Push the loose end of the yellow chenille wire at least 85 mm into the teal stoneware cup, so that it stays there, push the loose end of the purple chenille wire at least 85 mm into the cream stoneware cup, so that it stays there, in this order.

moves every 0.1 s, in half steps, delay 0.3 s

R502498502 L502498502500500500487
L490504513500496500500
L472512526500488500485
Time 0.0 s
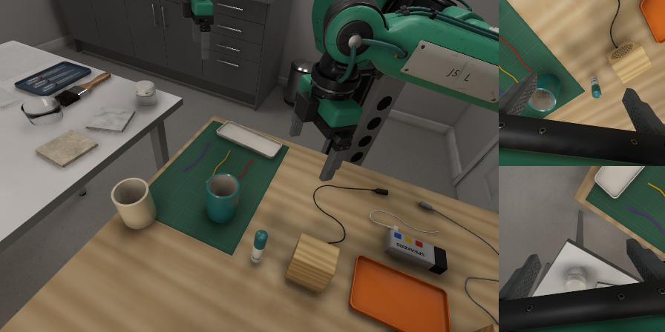C544 R472579448500600499531499405110e473536541 L533578343499600500531501405110e625538330

L452522542498482500500
L436532554498476500487
L429540561500474500500
L429544563500472500487
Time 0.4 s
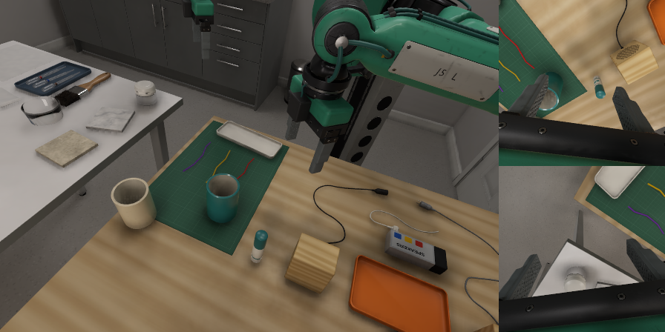C544 R472579448500600500531500405110e473536540 L529580346499600500537501407083e622537330

L431546561500472502500e410496507
L433550559500470502486e416494510
L435554558500470502500e415500514
L438558556500470502487e413512518
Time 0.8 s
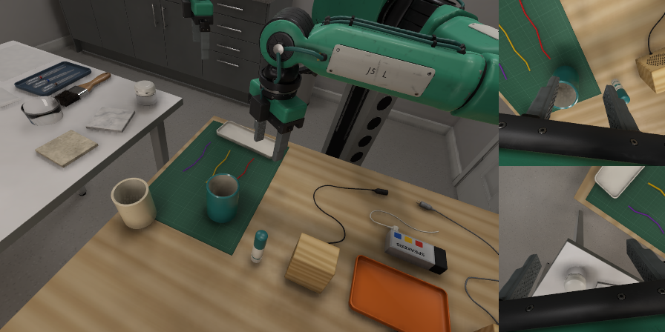C544 R472579448500600500531500405110e473536540 L514589358500600500554500416057e606536330

L440562552500470500500
L443568548500468500500
L447574545500466502500
L452578542500466502500
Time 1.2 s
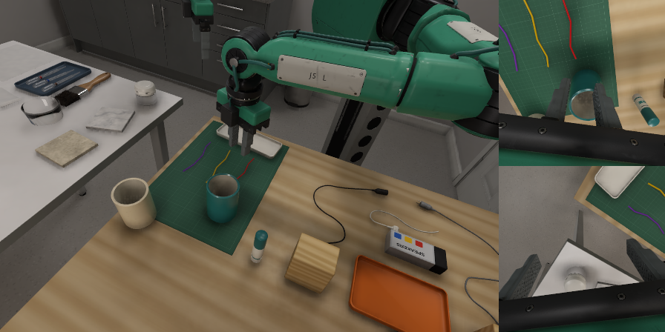C544 R472579448500600500531500405110e473536540 L501601370500600500571500429030e588536332

L463578531500466502500e442530524
L473574522498468502500
L482562512498474502500
L493550507500482502500
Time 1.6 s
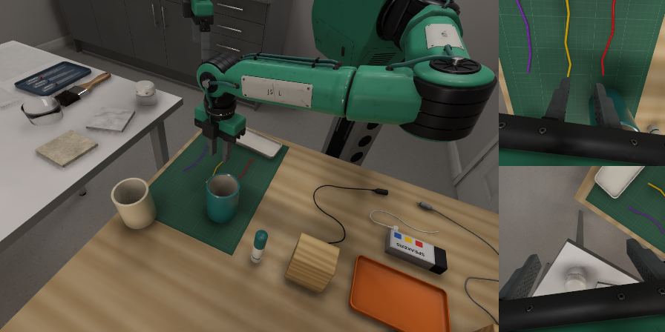C544 R472579448500600500531500405110e473535540 L489618379501600500586500449030e573542337

L498530502
L500512502
L500500502500500500500
hold
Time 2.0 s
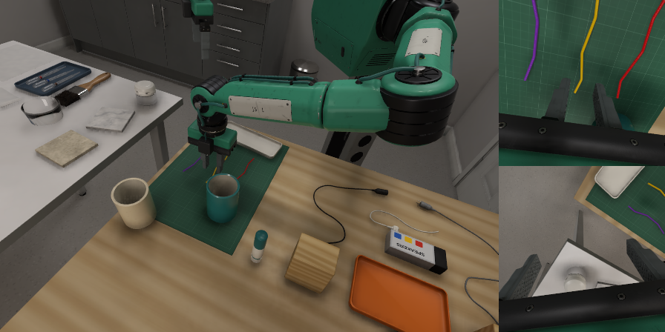C544 R472579448500600500531500405110e473536540 L486631381500600500593500464030e566548341

hold
L502500502
L502504502
L502508502
L502510502
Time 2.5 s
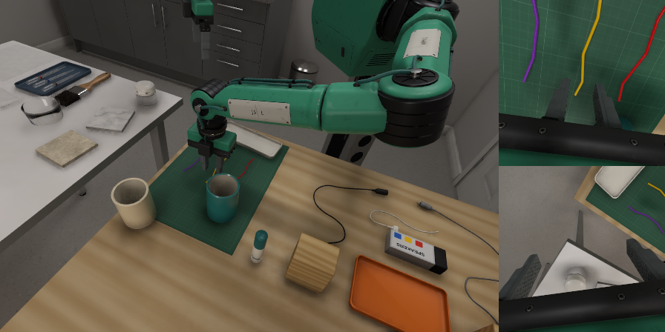C544 R472579448500600500531500405110e473536540 L486631381500600500593500464030e566549341

L502510500
L502510500
L502508502
L502508502
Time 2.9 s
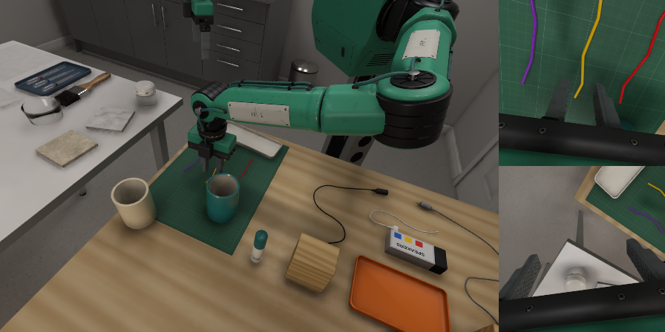C544 R472579448500600500531500405110e473536540 L486633381500600500593500464030e566550341

L502510502
L502510502
L502510502
L502508502
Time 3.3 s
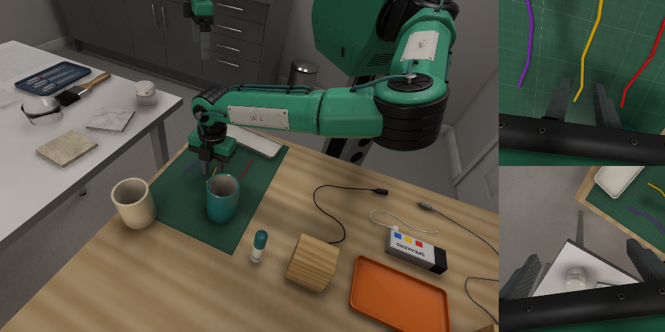C544 R472579448500600500531500405110e473536540 L486636381500600500593500464030e565551341

L502510502
L502498502
hold
hold
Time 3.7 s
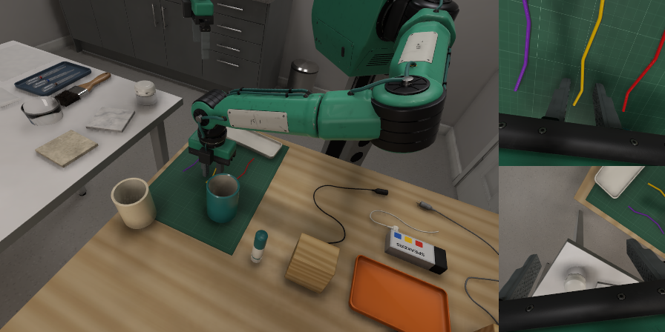C544 R472579448500600500531500405110e473536540 L486638381500600500593500464030e565552341

hold
hold
hold
L500498502500500500470
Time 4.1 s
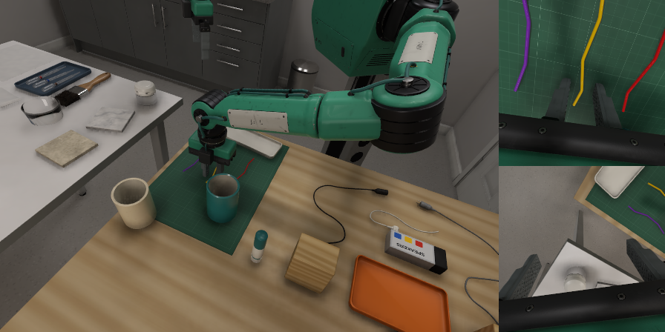C544 R472579448500600500531500405110e473536540 L486638381500600500593500464030e565552341

hold
hold
hold
hold
hold
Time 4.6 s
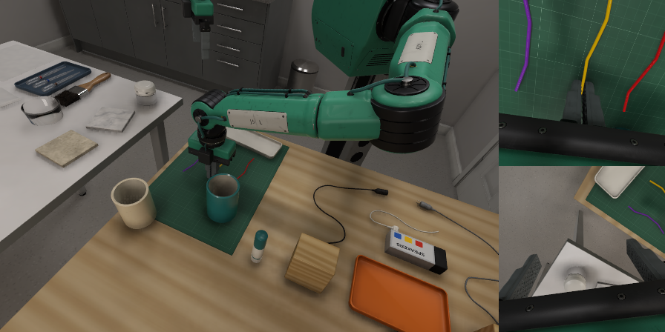C544 R472579448500600500531500405110e473536540 L486638381500600500593500464003e565552341

hold
hold
L504496503
L503496505
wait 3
L502474500492500503500
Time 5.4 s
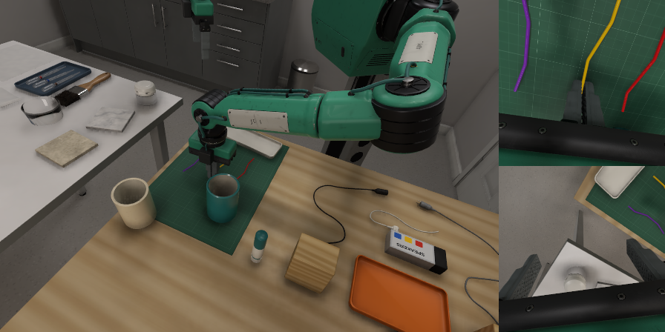C544 R472579448500600500531500405110e473536540 L486637381500600500593500464003e565552341

L502450498481500507500
L501428494472500512500
L499418490468500512500e494454499
L501412482466500513500e493448503
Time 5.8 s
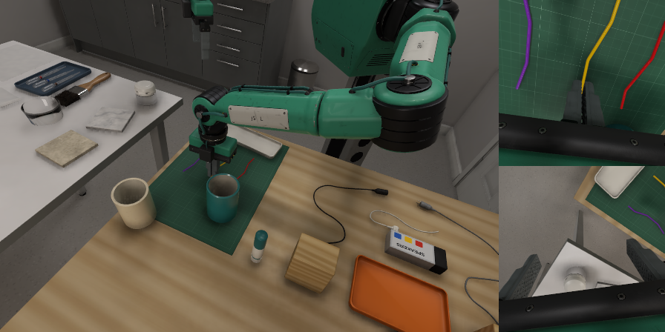C544 R472579448500600500531500405110e473536540 L486634381499600496593500464003e565551341

L501412476464500513500
L500416472464500513500
L501420468464500513500
L501422464464500513500
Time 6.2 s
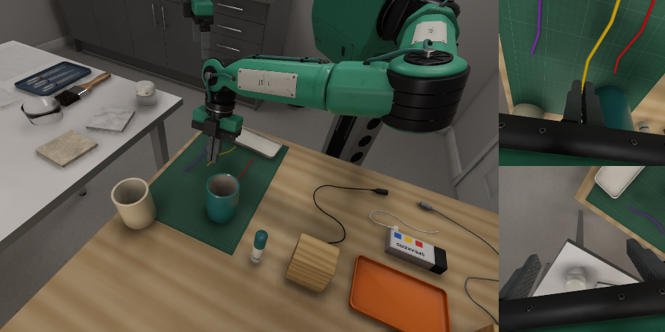C544 R472579448500600500531500405110e473535540 L486618377489596474593501464003e566542340

L502426460464500513500e504466503
L500432458464500513500e506464503
L500436456464500513500
L500440454464500513500
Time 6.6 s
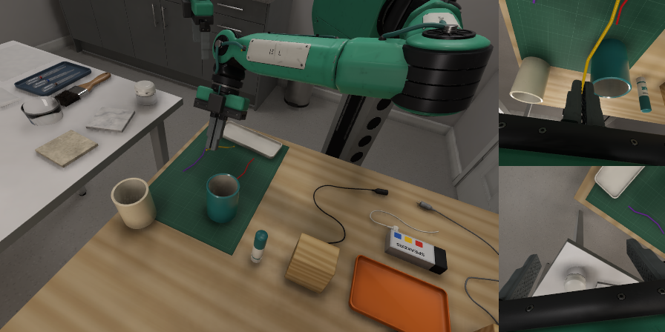C544 R472579448500600500531500405110e473535540 L486602370480585451593500464003e568534340

L503446452464500513500
L503456450464500513500
L501462452464500515500
L500470458466502513500e502492500
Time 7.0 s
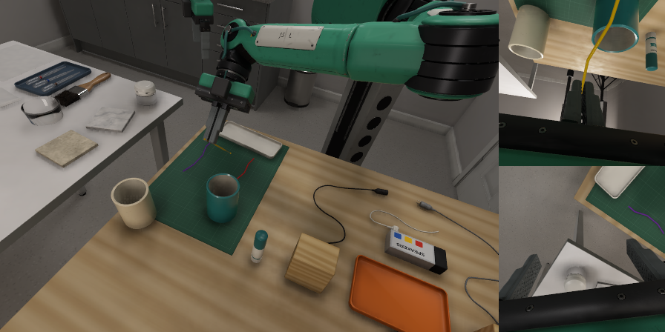C544 R472579448500600499531499405110e473536540 L486589360473567431593500464003e570528340

L501476462470502512500
L502484470474500511500
L503492480481500507500
L501496492
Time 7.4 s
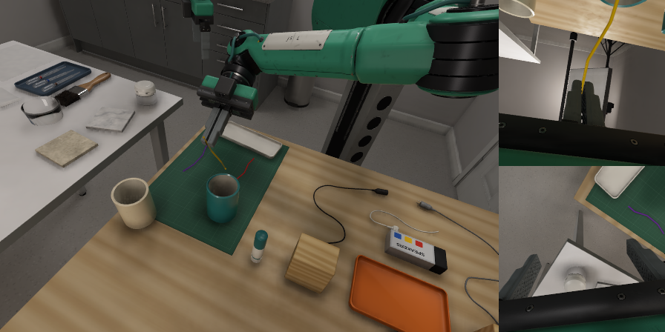C544 R472579448500600500531500405110e473536540 L486582350467545417593500463003e572526339

hold
hold
hold
L504518503
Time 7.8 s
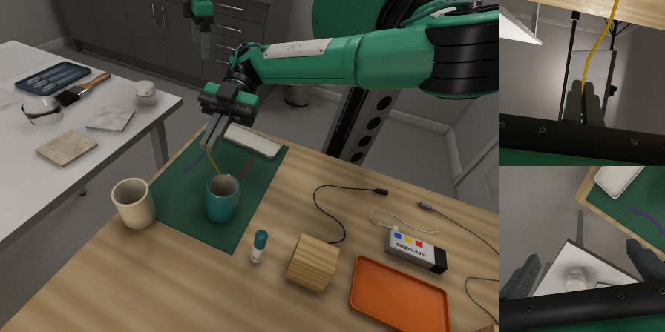C544 R472579448500600500531500405110e473536540 L486581346465535413593500463003e572526339

L507542505
L511568510e475530507
L512582512e468536512
L512582512e470538510
L511572510
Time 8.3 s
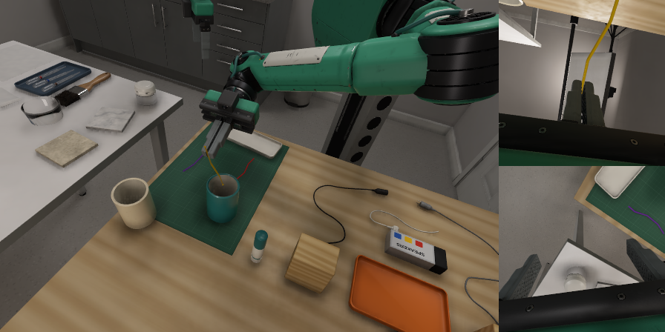C544 R472579448500600500531500405110e473536540 L487587346465535413593500463003e572529339

L509550507
L507534507500500500527
L503514505
hold
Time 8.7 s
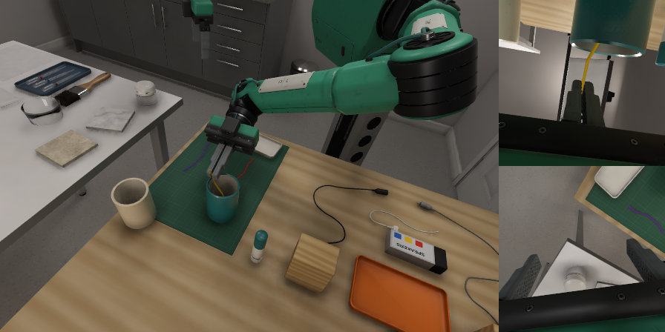C544 R472579448500600500531500405110e473535540 L489603348465535413593500463003e567536340

L502498502
hold
hold
hold
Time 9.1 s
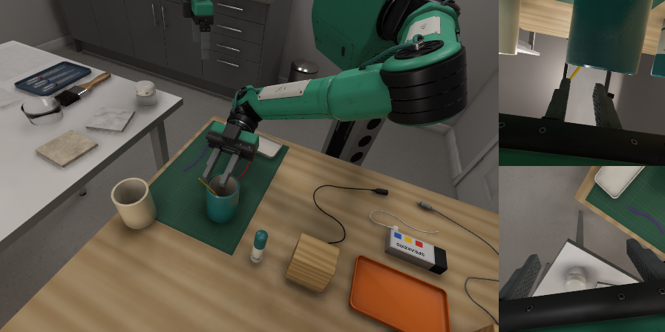C544 R472579448500600500531500405110e473535540 L489607348465535413593500463030e566539341

hold
hold
hold
hold
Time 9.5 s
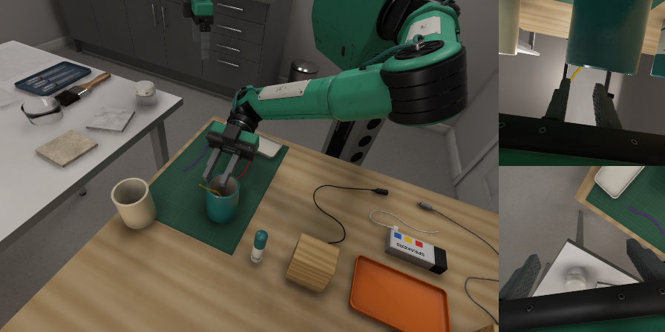C544 R472579448500600500531500405110e473535540 L489607348465535413593500463030e566539341

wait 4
L501486518507502497500
L503476535516504490500e504476499
L501468553524506485500
L495468562531508482500
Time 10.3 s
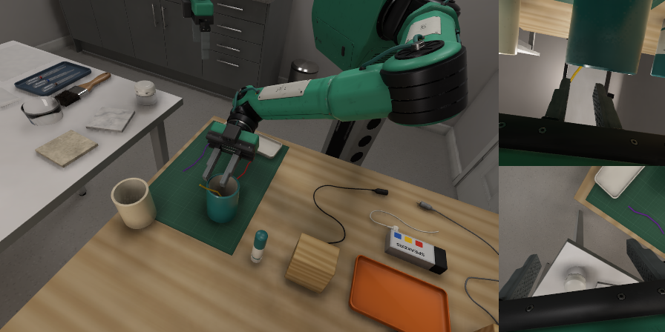C544 R472579448500600500531500405110e473535540 L489607348465535413593500463030e566539341

L489474567533508480500
L483480566533508480500e489480509
L479490566533510478500e482482512
L475498563535510481500e478490515
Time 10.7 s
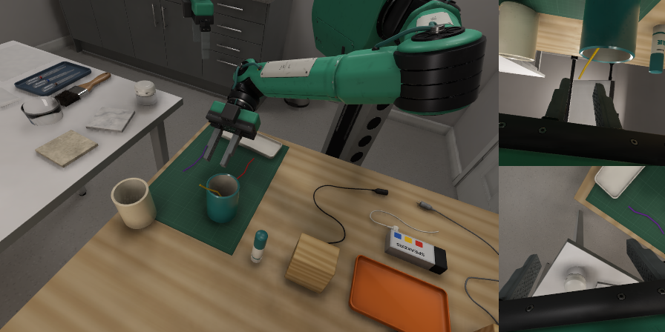C544 R472579448500600499531499405110e473535540 L489601359466554423591497458030e567534340

L473508561535508481500
L472516557533508480500
L471526550533510480500
L469536548533510480500
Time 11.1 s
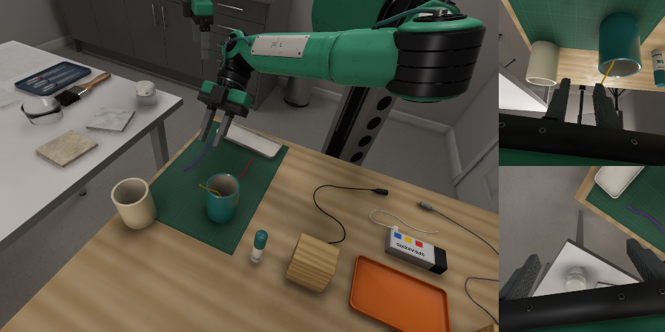C544 R472579448500600500531500405110e473536540 L484600372471576441587495451030e564530342

L470544542535508481500
L471554536535508481500
L472566526533510480500e469540518
L475574521533510480500e471544518
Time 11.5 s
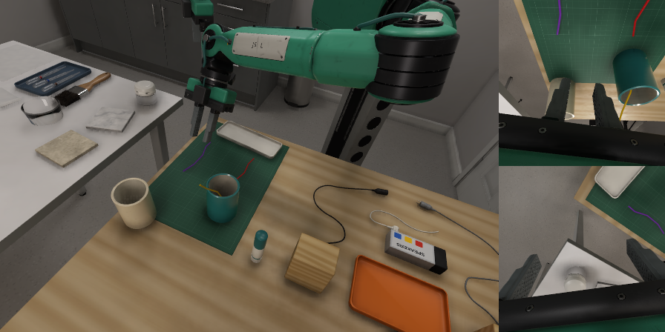C544 R472579448500600500531500405110e473536540 L477606383480591463583495444030e559533345

L478578513531508482500
L483578506529506484500
L490568503520506491500
L494554499511504495500
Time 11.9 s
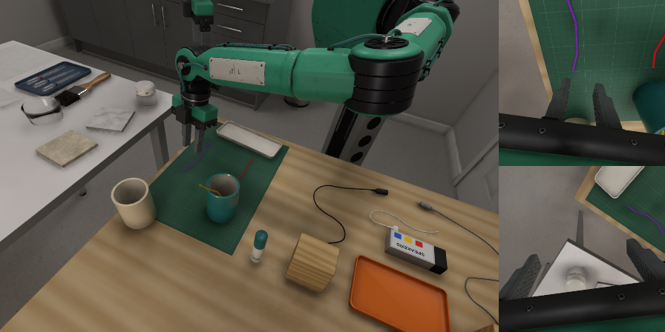C544 R472579448500600499531500405110e473535540 L471621388493599487579497438030e554541348

L498528500
hold
hold
hold
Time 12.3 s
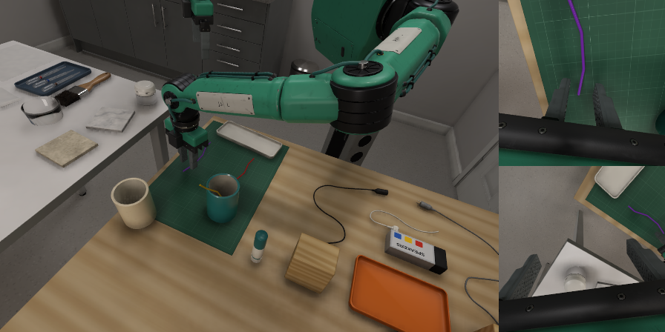C544 R472579448500600500531500405110e473536540 L469634388500600500576500435030e551551351

L502498500
L502502500
L502506502
L502508502
L502508502
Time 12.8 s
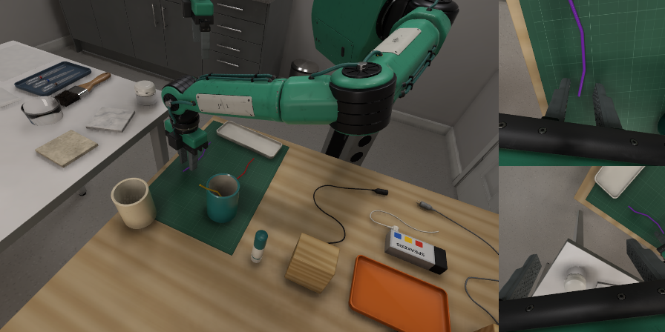C544 R472579448500600500531499405110e473536540 L469635388500600500576500435030e551552351

L502508502
L502508502
L502508500
L502508500
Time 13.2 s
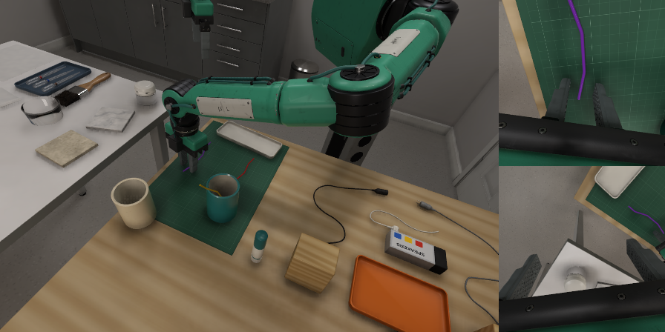C544 R472579448500600500531500405110e473536540 L469637388500600499576500435030e551553351

L502498502
hold
hold
L502498500
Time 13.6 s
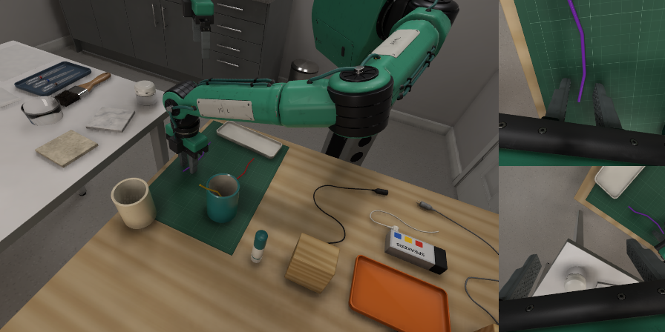C544 R472579448500600499531499405110e473535540 L469638388499600500576500435030e551554351

hold
hold
L502498500500500500470
hold
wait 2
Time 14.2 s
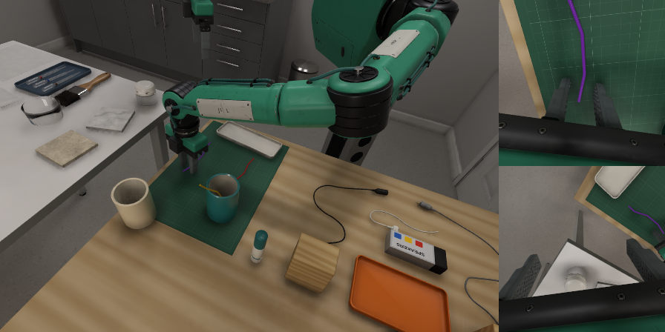C544 R472579448500600499531499405110e473536540 L469638388500600500576500435030e551554351

hold
hold
L500472500493500505500
L498444498486500512500
L493416489479500519500
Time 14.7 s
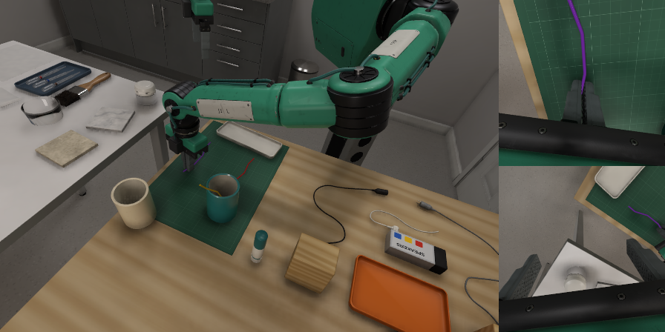C544 R472579448500600499531499405110e473536540 L469638387500600500576500435003e551554351

L489402478475500521500e510444489
L481396465473500522500e507442493
L476400458471502522500e511448493
L473406450473502522500e513454494
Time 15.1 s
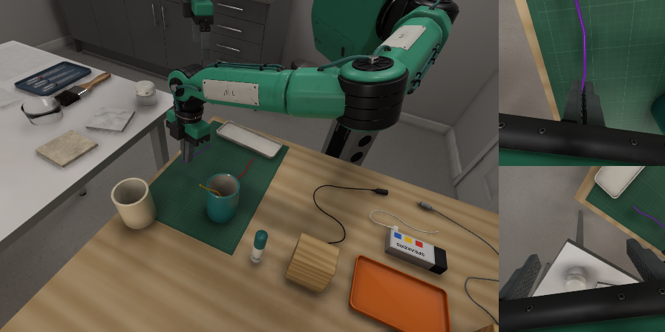C544 R472579448500600500531499405110e473536540 L468625386490599489576501435003e553549349

L470410441473500522500e511464495
L465410434472500524500e508466497
L463420430470500524500e508474497
L462428426470502524500e506478499
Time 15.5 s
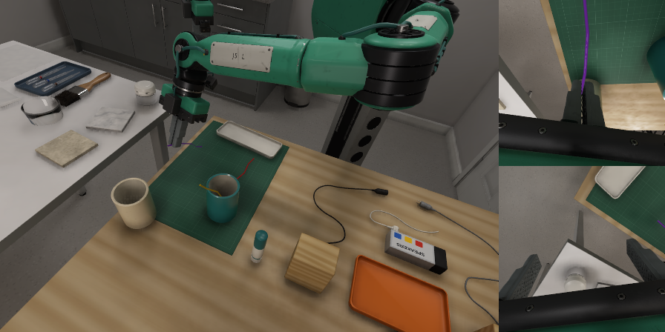C544 R472579448500600500531500405110e473536540 L462605376474592470576500435003e556537347

L458434423472502524500e506482499
L456442423472502524500
L458452423472500524500
L462460428472500524500
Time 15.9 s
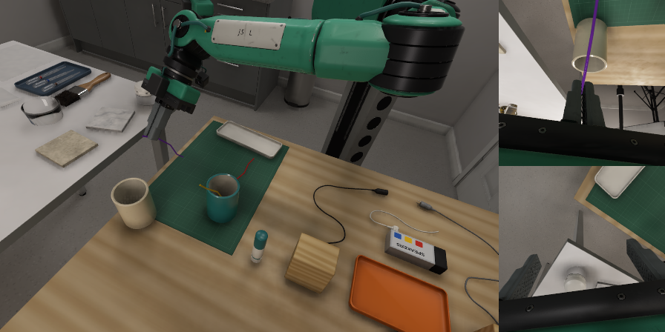C544 R472579448500600500531500405110e473535540 L454589361459578453575500434003e559531346

L467472435475502521500
L473484450479502517500
L481492463486500514500e489508505
L490496482
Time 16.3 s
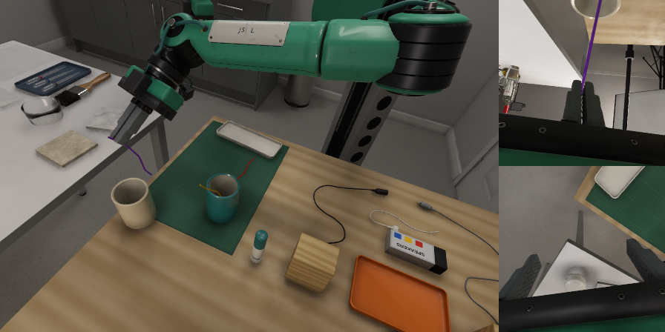C544 R472579448500600500531500405110e473536540 L445580345447560440575500434003e560530345

hold
L501496504498500500500
hold
hold
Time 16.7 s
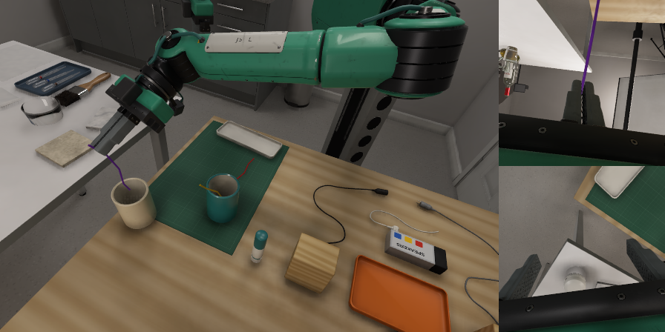C544 R472579448500600500531500405110e473535540 L441579338443550435575500434003e560531345

hold
hold
hold
L503518505
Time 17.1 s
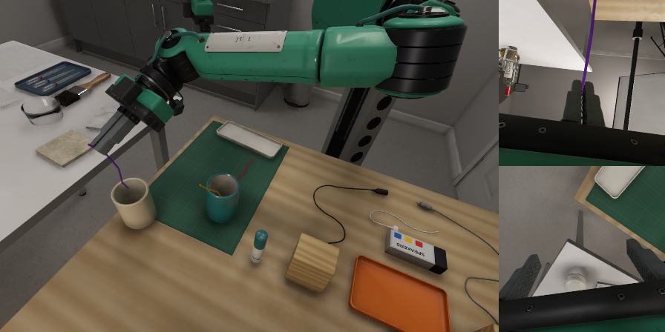C544 R472579448500600500531500405110e473535540 L442579338443550435575500434003e560531345

L503542508
L503568510
L501582510e480538509
L503582510e482536510
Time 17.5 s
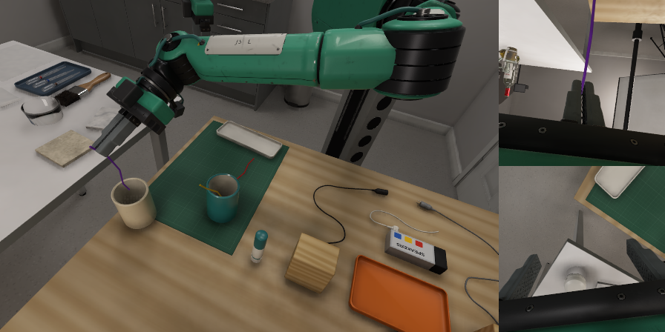C544 R472579448500600499531500405110e473535540 L442582338443550435575500434003e560531345

L503570510e480534511
L503550508
L501532506
L501514506
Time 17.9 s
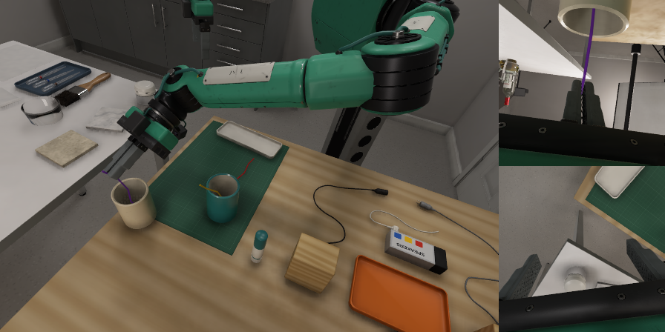C544 R472579448500600500531500405110e473536540 L442598340443550435575500434003e557538346

hold
hold
hold
L502496500500502500527
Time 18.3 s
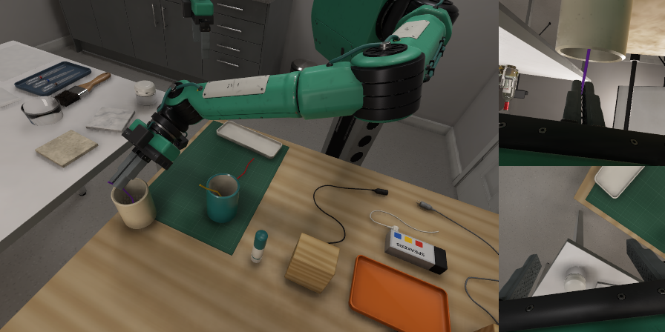C544 R472579448500600500531500405110e474536540 L442605340443550435575500434003e555543347

hold
hold
L501498504
L509492511
L521484525
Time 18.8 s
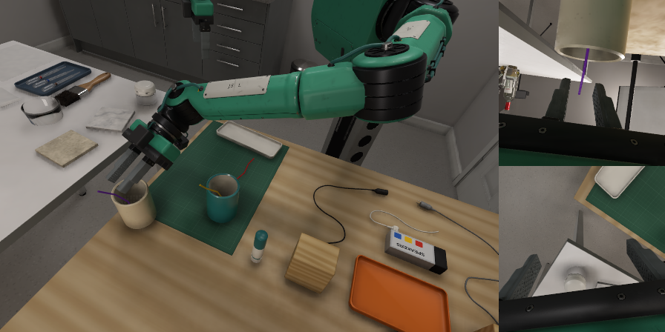C544 R472579448500600500531500405110e474536540 L442605340443550435575500433030e556543347

L533468539
L544454549e511474493
L543442551
L538438546
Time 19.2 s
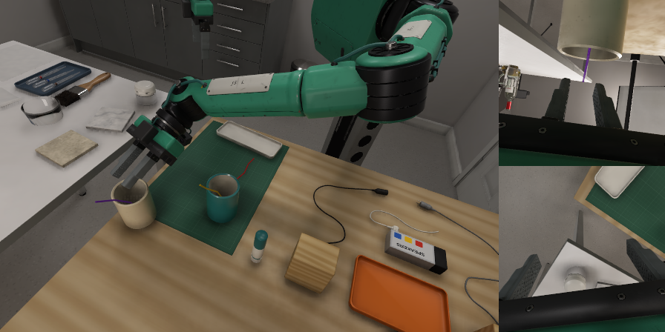C544 R472579448500600500531500405110e474536540 L444603343443550435575500433030e557542346

L528442532500498500500
L517450521
L508466513
L505482505
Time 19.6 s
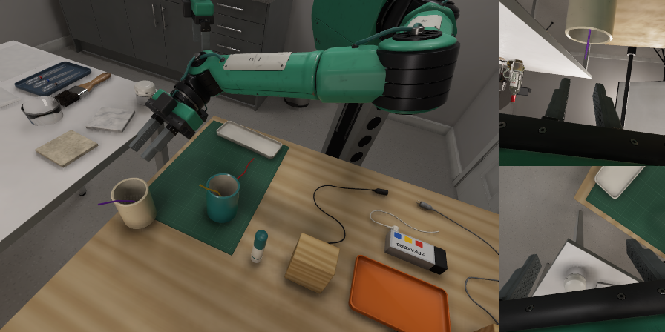C544 R472579448500600500531499405110e473536540 L453591353442550435574500433030e561536344

hold
L502496502
Le493492505
hold
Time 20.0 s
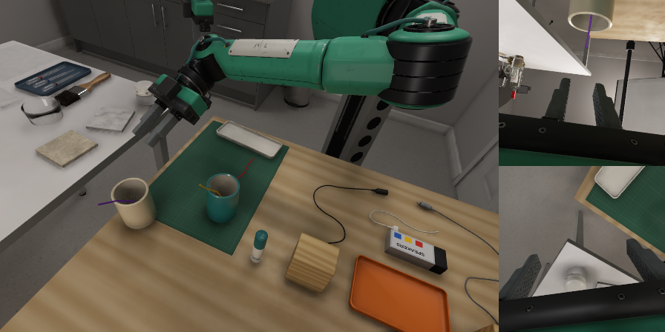C544 R472579448500600500531500405110e473536540 L454586354443550435575500434030e563534343

hold
hold
L502498502
hold
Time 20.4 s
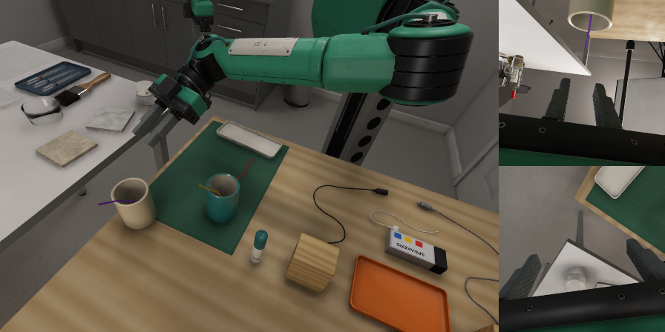C544 R472579448500600500531500405110e473536540 L454586354443550435575500434030e562532343

hold
hold
hold
hold
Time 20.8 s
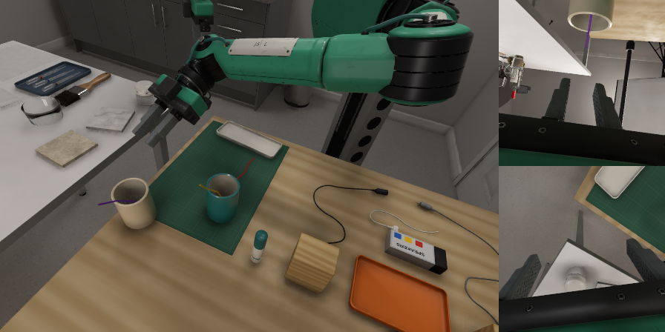C544 R472579448500600500531500405110e473536540 L454586354443550435575500434030e562532343

hold
hold
hold
hold
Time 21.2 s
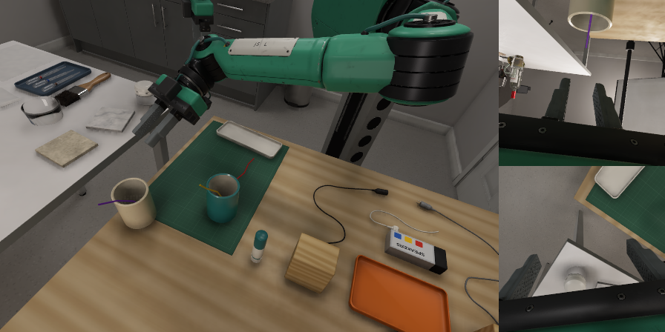C544 R472579448500600500531500405110e473536540 L454586354443550435575500434030e562532343

done
